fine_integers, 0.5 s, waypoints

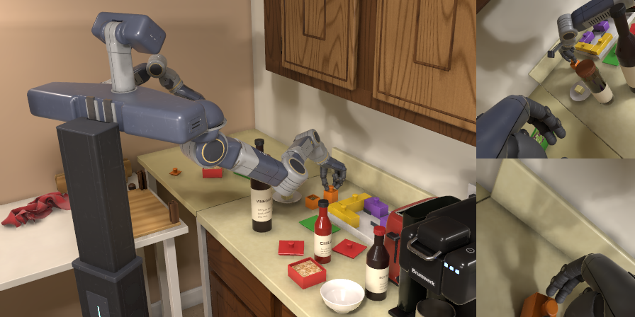R 702 -315 62, 0 0 -100, 87 -49 0, 23, tips 15 28 125, 24 66 125, 6 66 126, -10 40 66, -21 39 59. L 461 96 325, -1 1 -100, -68 74 1, 22, tips 15 -28 125, 24 -66 125, 7 -65 126, -10 -40 66, -22 -39 60. Base. Camera -1030 -1031 971, 77 50 -39, 52 -85 -5
70171,-31484,6213,27136,15806,-38,2267,1484,2848,12476,2373,6634,12524,597,6597,12560,-987,4014,6596,-2105,3917,5941,46112,9622,32483,11391,-29247,-145,2211,1467,-2834,12454,2411,-6556,12550,653,-6534,12565,-1025,-3984,6569,-2165,-3911,5964,0,0,0

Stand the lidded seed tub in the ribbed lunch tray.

70177,-31483,6234,27134,15807,-36,0,1489,3484,12432,2373,5956,12526,597,5920,12518,-995,4010,6566,-2141,3917,5874,46126,9645,32475,11390,-29239,-137,2214,1449,-2821,12454,2409,-6536,12548,651,-6538,12562,-1036,-4069,6502,-2142,-3910,5977,-10,8,1
